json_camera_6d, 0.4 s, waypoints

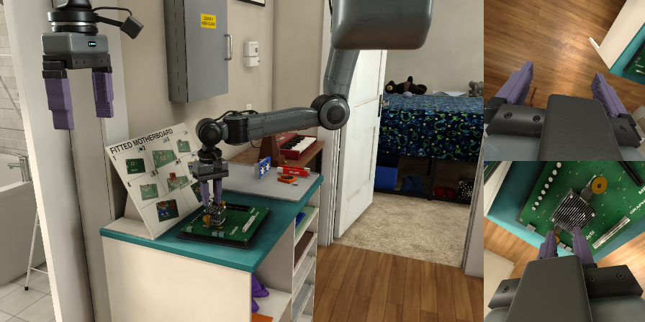R -90 116 1151, 1 96 29, 88 -15 45, 28. L -246 -72 609, 0 96 28, 24 -28 93, 94. Base. Camera 1321, 0 -96 -28
{"right": {"position": [-0.090, 0.116, 1.151], "rotation": [-0.478, -0.250, 0.842, 0.879, -0.146, 0.455], "gripper": 0.028}, "left": {"position": [-0.246, -0.072, 0.609], "rotation": [-0.971, -0.064, 0.232, 0.241, -0.275, 0.931], "gripper": 0.094}, "base": [0.000, 0.000, 0.000]}

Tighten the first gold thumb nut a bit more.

{"right": {"position": [-0.100, 0.128, 1.127], "rotation": [-0.881, -0.132, 0.453, 0.472, -0.251, 0.845], "gripper": 0.028}, "left": {"position": [-0.246, -0.072, 0.609], "rotation": [-0.971, -0.064, 0.232, 0.241, -0.276, 0.931], "gripper": 0.094}, "base": [0.000, 0.000, 0.000]}
